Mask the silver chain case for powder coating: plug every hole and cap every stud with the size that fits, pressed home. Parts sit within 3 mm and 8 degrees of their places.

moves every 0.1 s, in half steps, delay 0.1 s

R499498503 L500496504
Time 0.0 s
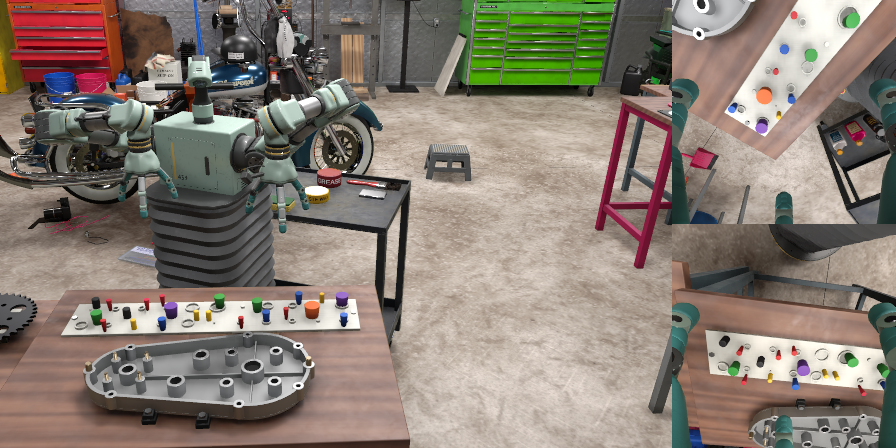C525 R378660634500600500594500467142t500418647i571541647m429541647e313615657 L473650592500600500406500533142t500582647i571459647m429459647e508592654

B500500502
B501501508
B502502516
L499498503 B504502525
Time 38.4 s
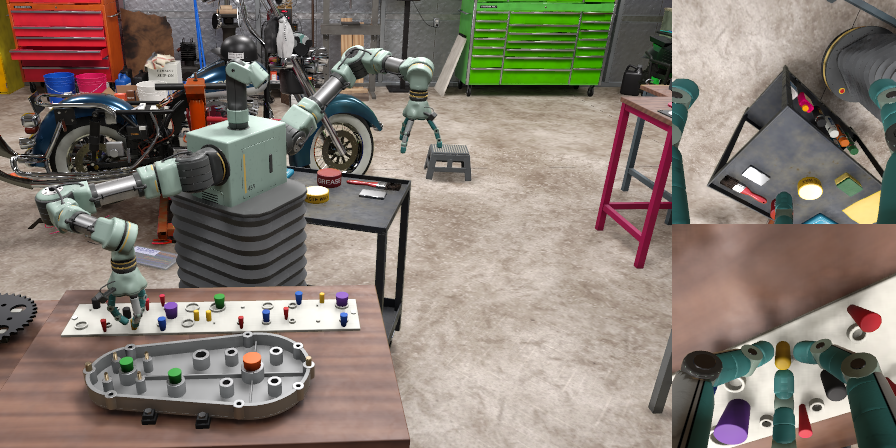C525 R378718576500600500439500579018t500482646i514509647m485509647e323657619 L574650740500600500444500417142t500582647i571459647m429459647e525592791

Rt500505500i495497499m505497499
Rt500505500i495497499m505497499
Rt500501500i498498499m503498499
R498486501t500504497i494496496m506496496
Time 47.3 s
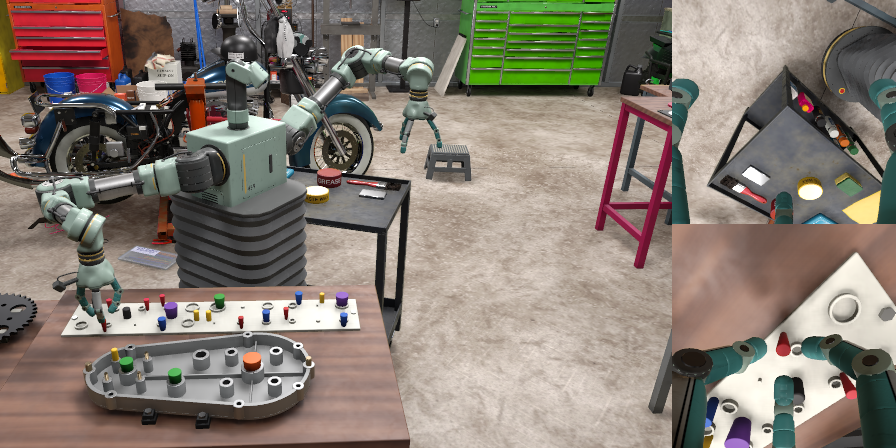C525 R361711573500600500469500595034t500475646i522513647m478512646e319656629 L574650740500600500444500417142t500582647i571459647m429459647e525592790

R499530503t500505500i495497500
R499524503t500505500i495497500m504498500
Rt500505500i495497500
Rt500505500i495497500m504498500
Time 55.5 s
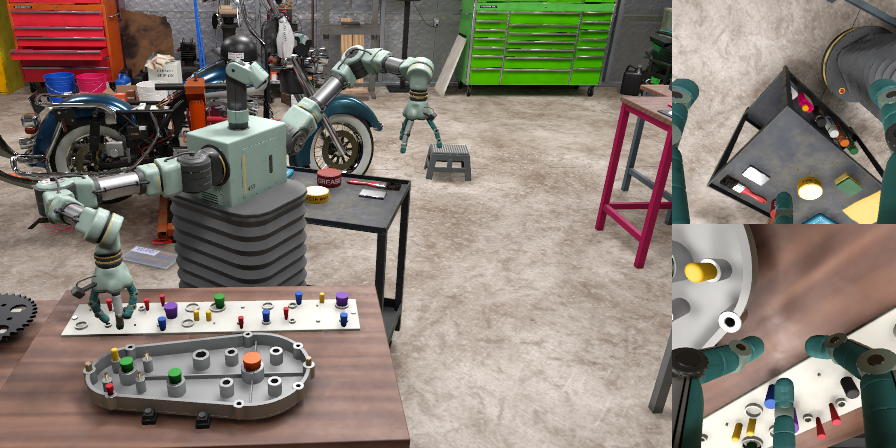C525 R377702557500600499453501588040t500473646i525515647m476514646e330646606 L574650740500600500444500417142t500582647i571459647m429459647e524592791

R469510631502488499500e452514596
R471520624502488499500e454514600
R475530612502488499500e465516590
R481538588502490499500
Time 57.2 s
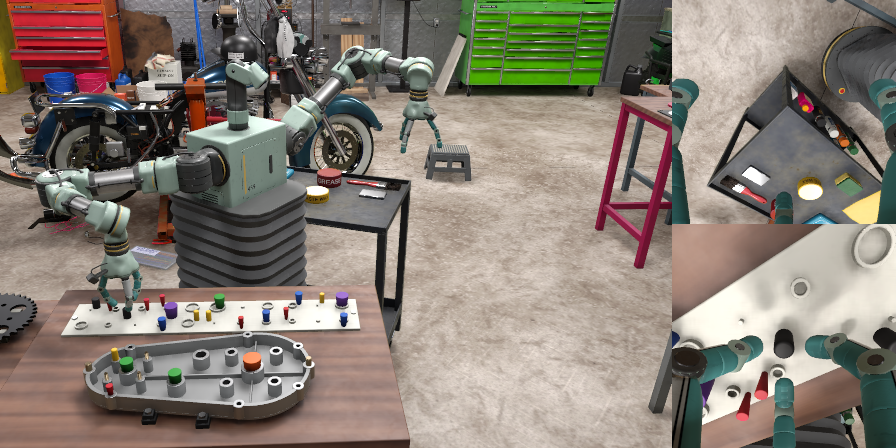C525 R370713589500600500444500583041t500472646i525515647m476514646e317652634 L574650740500600500444500417142t500582647i571459647m429459647e525592790

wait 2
R496510501t500504500i496497500m504498500
R496524501
R496528501i496497500m504498500
R498524501t500504500i496498500m504497500
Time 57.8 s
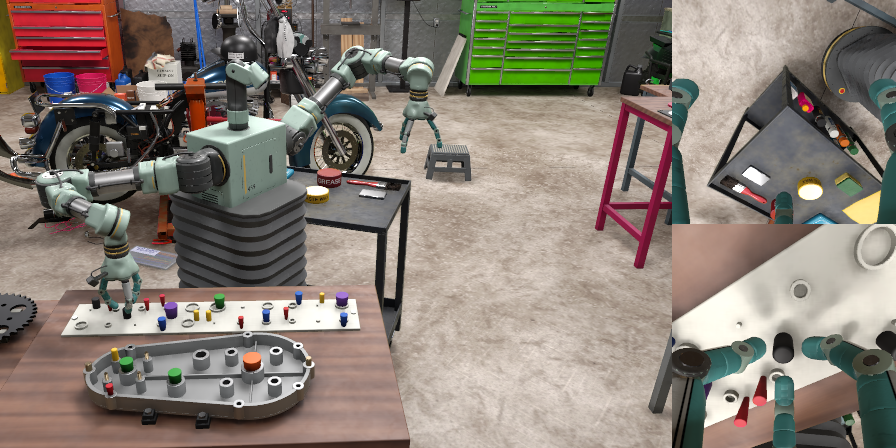C525 R370715589500600500444500583034t500475646i522512647m479513646e317652634 L574650740500600500444500417142t500582647i571459647m429459647e525592790

Ri496498500m504497500
Rt500504500i496498500m504497500
Rt500504500i496497500m504498500
R499498503t500504500i496497500m504498500
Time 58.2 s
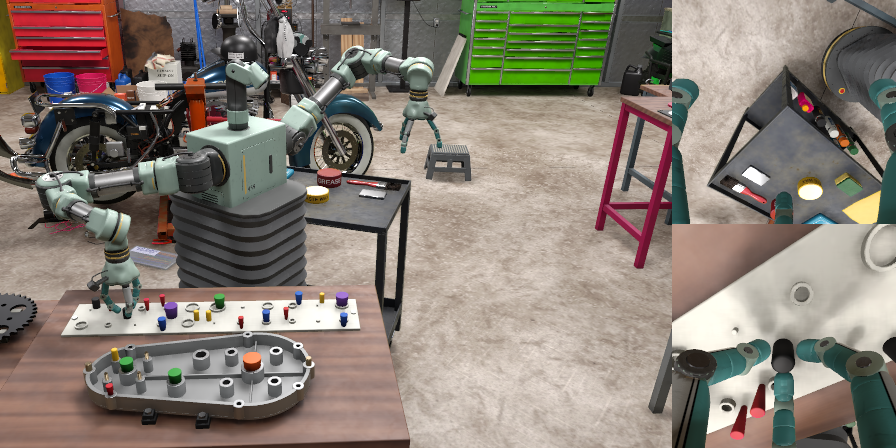C525 R370718589500600500444500583024t500479646i517510647m483510646e317654634 L574650740500600500444500417142t500582647i571459647m429459647e525592790

Rt500504500i496497500m504498500
R499496503t500504500i495498500m504498500
R498486501t500499501i499500500m501500500
R502470499t500502498i495497497m505497497e500492496
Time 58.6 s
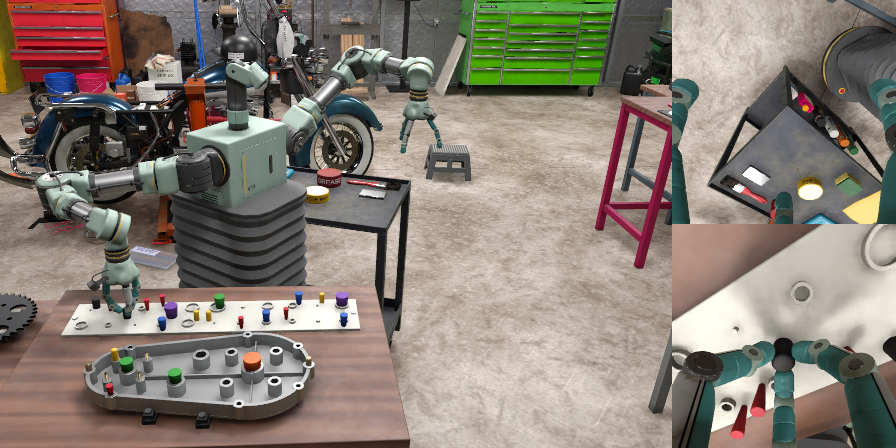C525 R370717589500600500444500583017t500483647i514508647m486508647e317654634 L574650740500600500444500417142t500582647i571459647m429459647e525592790

R518446491t500506497i491495495m509495495e504488477
R541430483
R571426467i492496496m507496496
R594432455
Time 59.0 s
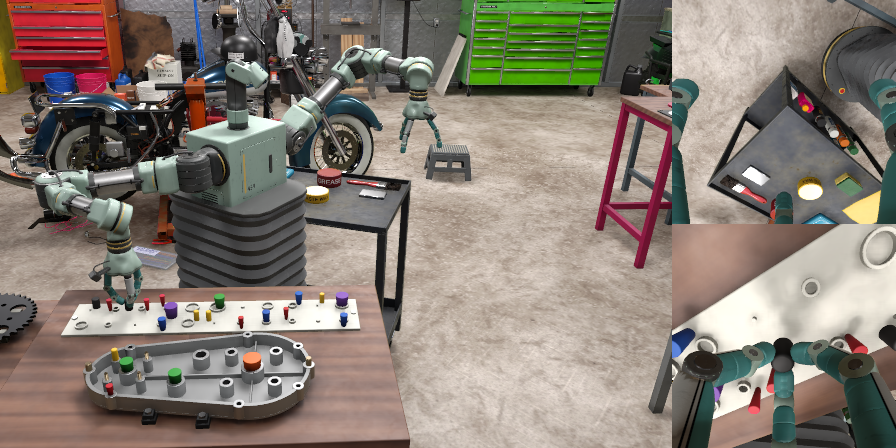C525 R374708587500600500444500583016t500483646i513507646m487508646e318652631 L574649741500600500444500417142t500582647i571459647m429459647e525592790

R612446446e566488362
R618458444e581494361
R622470442e591498366
R623476442e601494375
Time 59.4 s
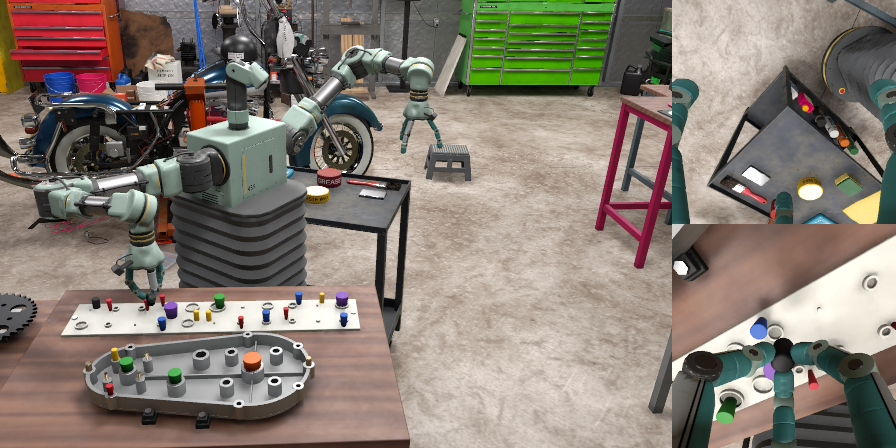C525 R393700577500600500444500583016t500483646i513507646m487508646e328649609 L574650740500600500444500417142t500582647i571459647m429459647e525592790

R624486444e609494385
R626490443
R626496443
R625496441
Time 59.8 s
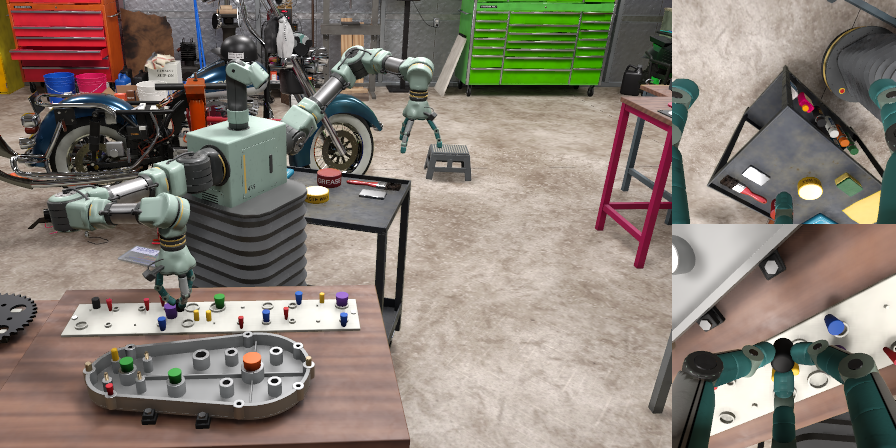C525 R415697567500600501444499583016t500483646i513507646m487508646e346648588 L574650740500600500444500417142t500582647i571459647m429459647e524592791

R625498441
R625498441i493495497
R626498443
R624496444e631492456
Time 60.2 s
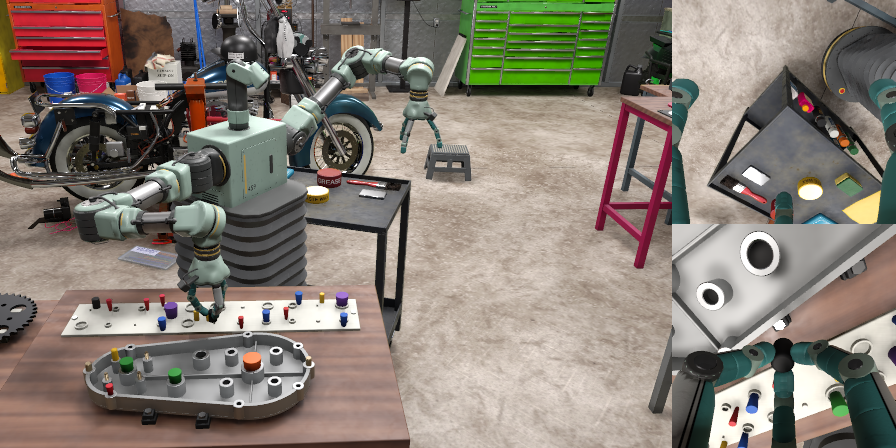C525 R437698556500600501444499583016t500483646i513507646m487507646e367647575 L574650740500600500444500417142t500582647i571459647m429459647e524592791

R624496444e634488465
R623496442
R625498441
R625496441
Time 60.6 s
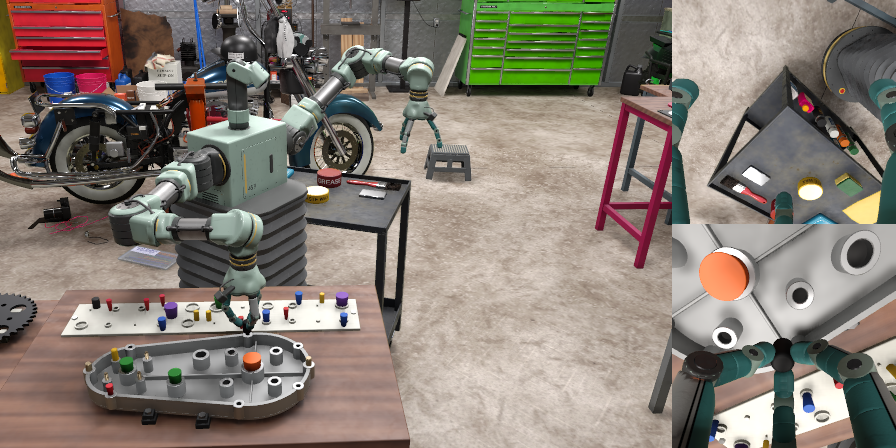C525 R459698545500600501444499583016t500483646i513507647m487507646e389645568 L574650740500600500444500417142t500582647i571459647m429459647e524592791

R625494441
R622496442
R613496448
R599498455
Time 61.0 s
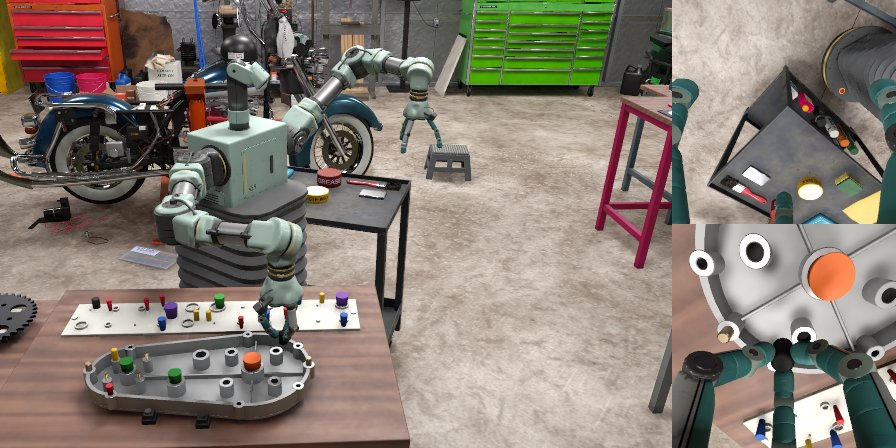C525 R481697534500600501444499583016t500483646i513507647m487507646e415644567 L574650740500600500444500417142t500582647i571459647m429459647e524592791

R569502468
R540508481
R514508493
Ri493495495m506496497
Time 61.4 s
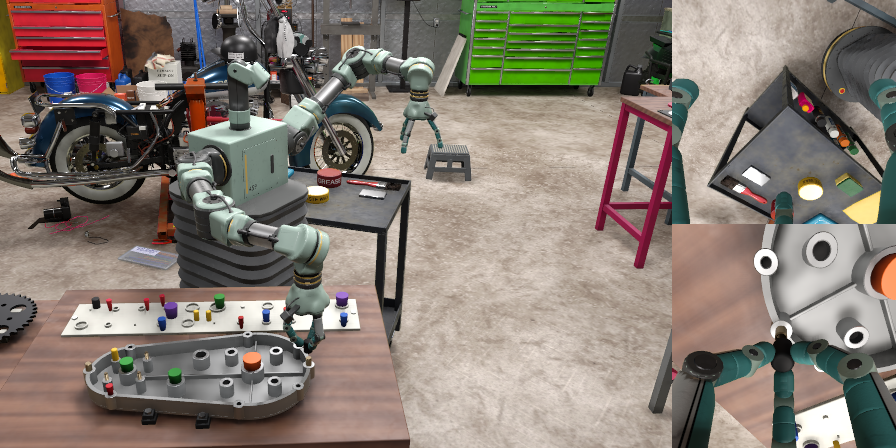C525 R493698529500600501444499583016t500483646i513507647m487507646e436643572 L574650740500600500444500417142t500582647i571459647m429459647e524592791

R496500500497500499500
R496498501
hold
hold
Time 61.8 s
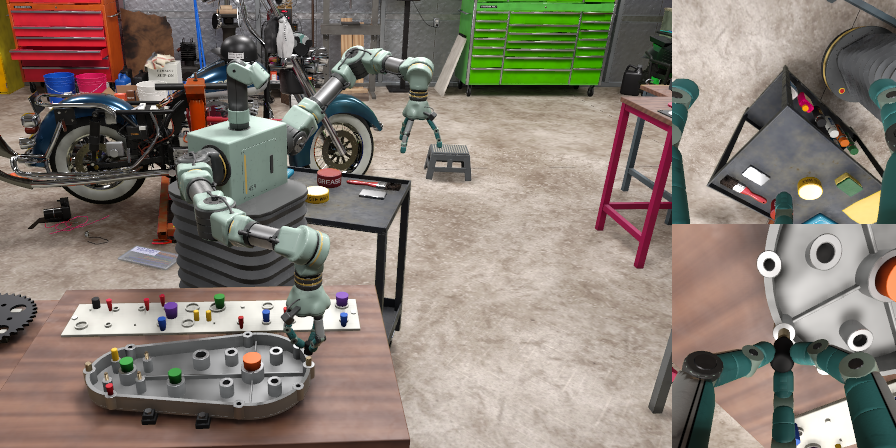C525 R493699528500600500444500583015t500483646i513507646m487507646e437643572 L574650740500600500444500417142t500582647i571459647m429459647e524592791

hold
hold
hold
R495496504
hold
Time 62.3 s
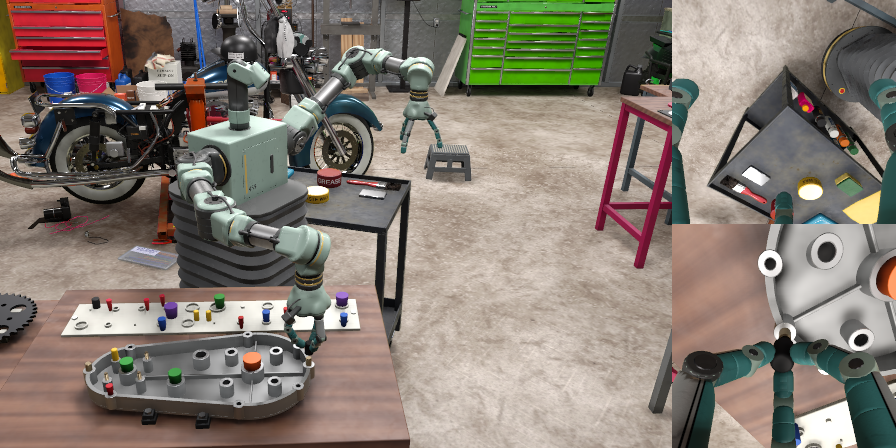C525 R494699528500600500444500583015t500483646i513507646m487507646e437643572 L574650740500600500444500417142t500582647i571459647m429459647e524592791

hold
hold
R497508503t500506497i494496497
R497520503
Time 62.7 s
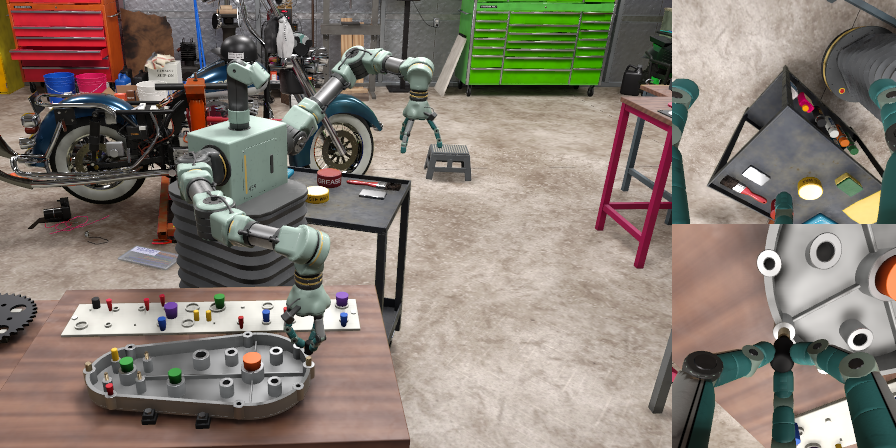C525 R493699529500600500444500583015t500483646i513507646m487507646e437643572 L574650740500600500444500417142t500582647i571459647m429459647e524592791

R497526503
R497524503
R497514503
hold
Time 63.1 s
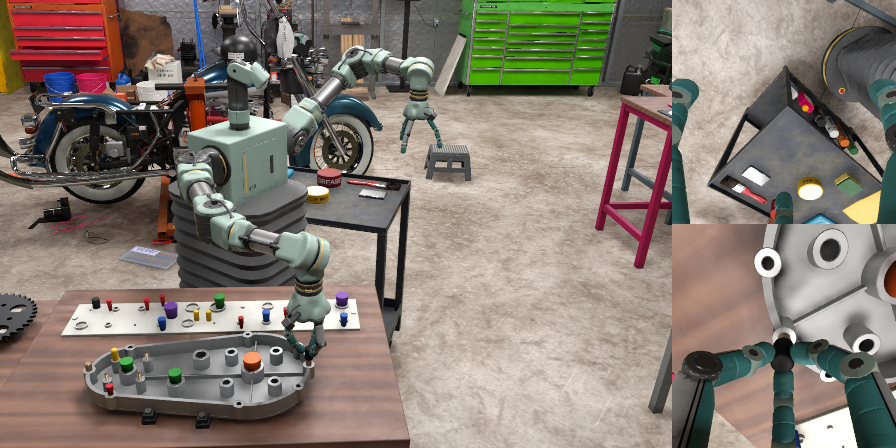C525 R493703529500600500444500583015t500483646i513507646m487507646e437645572 L574650740500600500444500417142t500582647i571459647m429459647e524592791

hold
hold
R497508503t500503499i497498499m503498499
R497520503t500499500i499500500m501500500
Rt500498500i501501500m499501500
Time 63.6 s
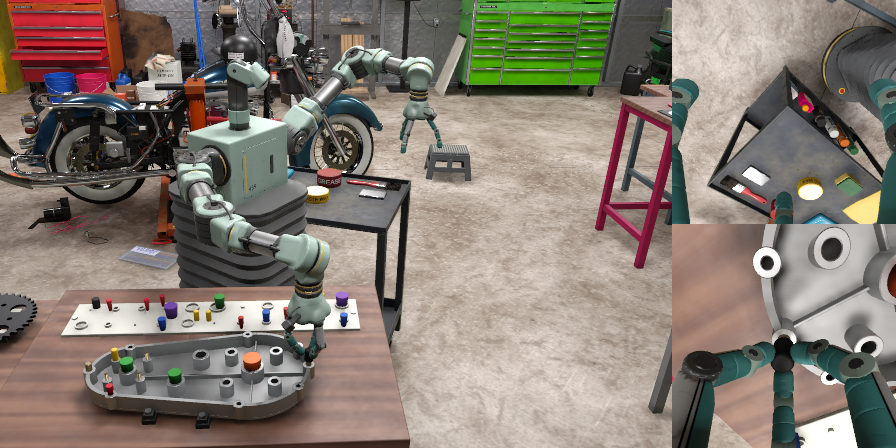C525 R493704529500600500444500583016t500483646i514507646m486507646e436646572 L574650740500600500444500417142t500582647i571459647m429459647e524592791

R496508501t500498500i502501500m498501500
R496490501
R496478501
R497478503i502501500m498501500
